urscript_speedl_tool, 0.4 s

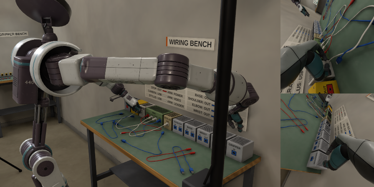R 487 533 1235, 36 92 14, -36 0 93, 14, tips 21 34 153, 23 83 155, 8 54 93. L -29 684 1913, 44 84 33, -64 4 76, 3, tips 25 -42 133, 27 -73 135, 9 -56 79. Base. Camera 739, 0 27 96, 100 2 0

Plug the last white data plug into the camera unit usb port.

speedl(in_tool([0.000, 0.000, 0.000, 0.00, 0.00, 0.00]), a=5) # right
rq_move(225) # right
set_thumb([0.000, 0.000, 0.000]) # right
set_index([0.000, 0.000, 0.000]) # right
set_middle([0.000, 0.000, 0.000]) # right
speedl(in_tool([-0.004, -0.001, 0.029, -0.02, 0.01, -0.01]), a=5) # left
rq_move(255) # left
set_thumb([0.000, 0.000, 0.000]) # left
set_index([0.000, 0.000, 0.000]) # left
set_middle([0.000, 0.000, 0.000]) # left
set_base([0.000, 0.000, 0.000])
